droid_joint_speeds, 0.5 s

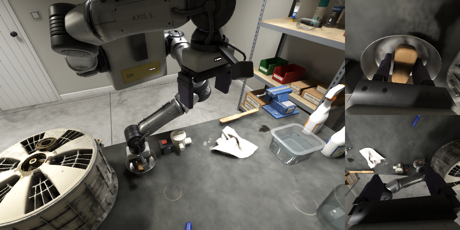R joints 121 7 -109 54 123 -97 43, 619 -51 1260, 0 0 -100, 0 -100 0, 94. L joints 79 -14 -115 82 83 -66 84, 371 -180 807, 0 0 -100, -26 -97 0, 48. Torso joints 334. Base. Camera 870 -283 1468, -68 39 -63, 53 85 -5

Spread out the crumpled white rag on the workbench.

[0.00, 0.00, 0.00, 0.00, 0.00, 0.00, 0.00, 0.00, 0.12, 0.02, 0.04, 0.09, 0.08, -0.03, 0.03, 0.44, 0.002, 0.000, 0.000, 0.000]
